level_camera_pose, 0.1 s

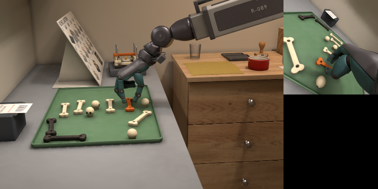R -49 394 1148, -1 100 -1, -100 -2 -9, 21, tips 15 30 122, 23 66 123, 6 65 123, -9 32 78, -18 32 70. Base. Camera 431, -1 31 95, 100 2 0
R488599537499600499400498491021t500500500i500500500m500500500r500500500l500500500 B500500500

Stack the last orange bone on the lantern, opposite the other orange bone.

R488602537499600499400499491021r500500499l500500501
